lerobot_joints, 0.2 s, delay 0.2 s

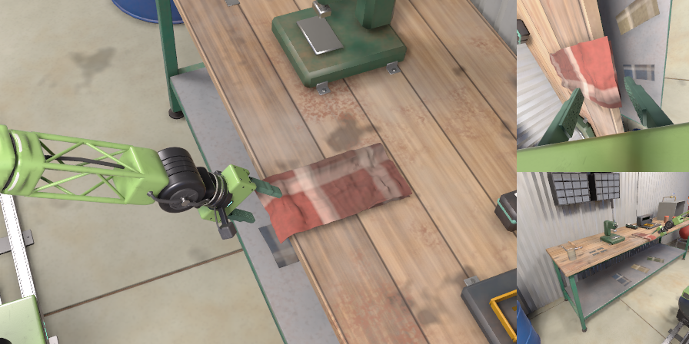R joints -2 2 124 -1 10 91, 696 22 917, 70 2 -71, -71 -2 -70, 70. Torso joints 248. Base. Camera 388 -776 2168, 21 56 -80, 94 -35 0
{"j1.pos": -2.1, "j2.pos": 1.5, "j3.pos": 123.8, "j4.pos": -1.0, "j5.pos": 10.1, "j6.pos": 91.1, "grip.pos": 68, "t1.pos": 247.7, "forward.pos": 0.0, "left.pos": 0.0, "turn_left.pos": 0.0}

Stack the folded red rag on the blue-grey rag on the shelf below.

{"j1.pos": -2.1, "j2.pos": 3.2, "j3.pos": 134.3, "j4.pos": 0.7, "j5.pos": -18.4, "j6.pos": 89.3, "grip.pos": 68, "t1.pos": 247.8, "forward.pos": 0.0, "left.pos": 0.1, "turn_left.pos": 0.0}
